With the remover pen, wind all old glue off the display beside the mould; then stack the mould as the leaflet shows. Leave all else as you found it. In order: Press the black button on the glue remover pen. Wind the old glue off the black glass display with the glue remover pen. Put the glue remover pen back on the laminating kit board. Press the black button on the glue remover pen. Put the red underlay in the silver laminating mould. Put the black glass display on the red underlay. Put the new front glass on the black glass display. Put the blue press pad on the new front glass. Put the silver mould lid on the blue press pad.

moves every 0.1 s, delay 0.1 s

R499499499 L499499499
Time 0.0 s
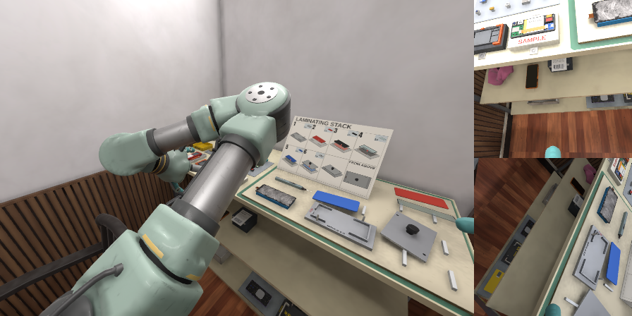C525 R576555277446562557554474580142t500418647i571541647m429541647e633570204 L469567370540558571591484462142t500582647i571459647m429459647e512514331 E544525

E490500
E464501
E431502
E403503
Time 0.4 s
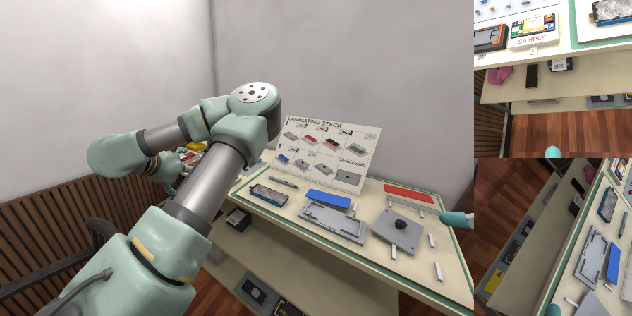C525 R570555285440562550544474586142t500418647i571541647m429541647e634569218 L453567366532558575595484472142t500582647i571459647m429459647e500514331 E538525

E393503
E404503
E435502
hold
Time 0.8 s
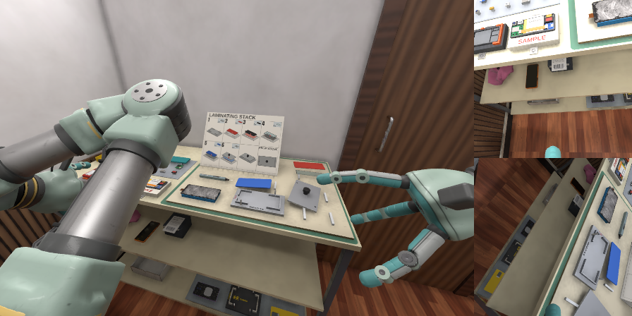C526 R542554307425562523507474596142t500418647i571541647m429541647e627569271 L402567336500558582598484511142t500582647i571459647m429459647e459514323 E515526

hold
hold
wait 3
R500495499t500503500i497499500m503499500
R500491499t500512500i490494500m510494500
